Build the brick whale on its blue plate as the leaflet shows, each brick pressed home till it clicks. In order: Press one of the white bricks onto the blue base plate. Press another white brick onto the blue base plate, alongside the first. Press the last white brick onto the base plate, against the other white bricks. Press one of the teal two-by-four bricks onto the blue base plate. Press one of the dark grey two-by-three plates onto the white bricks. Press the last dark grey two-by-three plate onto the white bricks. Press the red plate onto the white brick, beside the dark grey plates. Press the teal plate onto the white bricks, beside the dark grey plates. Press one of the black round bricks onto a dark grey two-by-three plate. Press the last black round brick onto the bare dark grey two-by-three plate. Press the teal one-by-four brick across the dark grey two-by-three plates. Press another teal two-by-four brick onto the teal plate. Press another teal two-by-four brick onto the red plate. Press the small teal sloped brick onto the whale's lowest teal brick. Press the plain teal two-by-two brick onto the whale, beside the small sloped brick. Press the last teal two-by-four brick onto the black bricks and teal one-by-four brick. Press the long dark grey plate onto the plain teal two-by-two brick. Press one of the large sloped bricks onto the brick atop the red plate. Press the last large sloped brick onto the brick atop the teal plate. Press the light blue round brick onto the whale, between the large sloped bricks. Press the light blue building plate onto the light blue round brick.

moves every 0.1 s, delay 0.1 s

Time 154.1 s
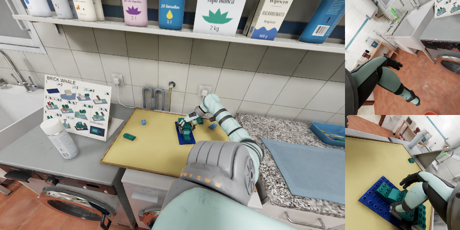C538 R530629379499600497400499494053t512506604i520572605m506571605e577595317 L366587243500600500591500459080t513510603i518411604m503410605e394558160 E434536

R551496475501513500500
R552501475500513500500
R552503475500513499500e514501460
R552505476500513499500e509503461
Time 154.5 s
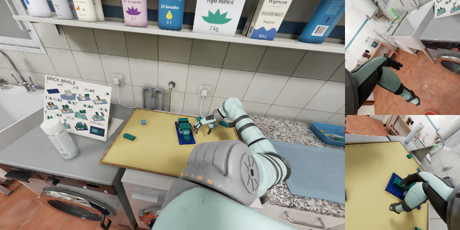C538 R550626370498600498401498512053t512506604i520572605m506572605e586594300 L366587243500600500591500459080t513510603i518411604m503410605e393558160 E434536

R552507476500513499500
R552508475500513499500
R551509475501513499500
R547510477501512499500e499504475
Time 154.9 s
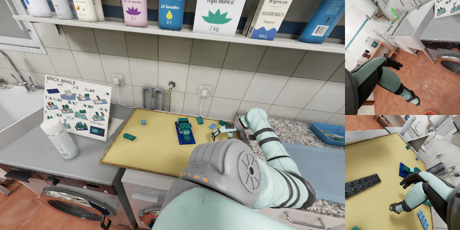C538 R573630359499600499405499532053t512506604i520572605m506572605e590594284 L366587243500600500591500459080t513510603i518411604m503410605e393558160 E434536

R541510481500511499500
R530509486500508499500
R519507491500505499500
R509504495
